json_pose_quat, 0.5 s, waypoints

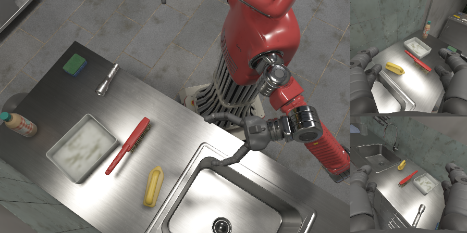R 446 -65 1353, 18 95 -25, 94 -9 33, 126, tips 18 -74 147, 18 74 147, -18 74 147, -18 -74 147. L 342 453 1332, 92 -11 -38, -8 -99 9, 106, tips 18 61 147, 18 -61 147, -18 -61 147, -18 61 147. Camera 487 614 2107, -7 -31 -95, -98 21 0
{"right": {"position": [0.446, -0.065, 1.353], "rotation": [0.304, -0.513, -0.603, -0.530], "gripper": 0.126, "thumb": [0.018, -0.074, 0.147], "index": [0.018, 0.074, 0.147], "middle": [-0.018, 0.074, 0.147], "ring": [-0.018, -0.074, 0.147]}, "left": {"position": [0.342, 0.453, 1.332], "rotation": [0.058, 0.832, -0.009, 0.552], "gripper": 0.106, "thumb": [0.018, 0.061, 0.147], "index": [0.018, -0.061, 0.147], "middle": [-0.018, -0.061, 0.147], "ring": [-0.018, 0.061, 0.147]}}

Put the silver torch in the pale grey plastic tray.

{"right": {"position": [0.446, -0.066, 1.353]}, "left": {"position": [0.426, 0.369, 1.288], "rotation": [0.020, 0.847, 0.039, 0.531], "gripper": 0.090, "thumb": [0.018, 0.053, 0.148], "index": [0.018, -0.045, 0.148], "middle": [-0.018, -0.045, 0.148], "ring": [-0.018, 0.045, 0.148]}}
